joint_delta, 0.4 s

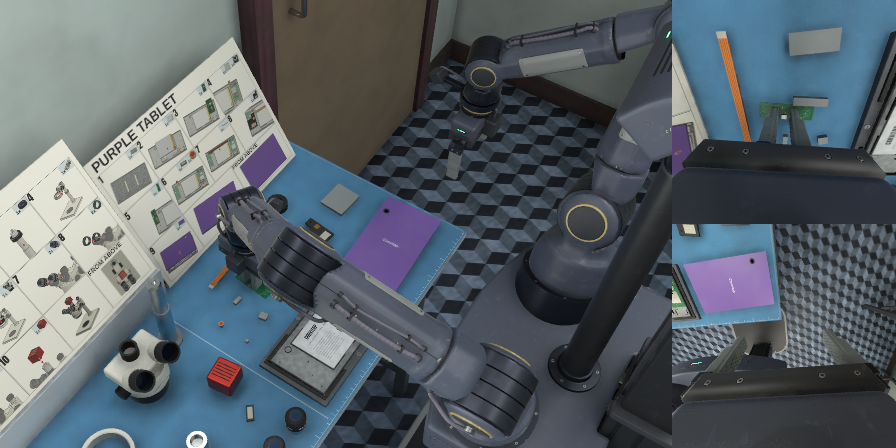R joints 1 -1 6 122 -23 62 17, 322 -239 1012, 0 0 -100, 0 -100 0, 110. L joints 1 61 14 74 -40 56 -63, 574 123 818, 0 0 -100, -100 9 0, 16. Torso joints 513. Base. Camera -15 768 2161, 31 -51 -80, -84 -55 2

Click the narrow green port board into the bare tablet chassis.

L500504499500499496501500 B500500500
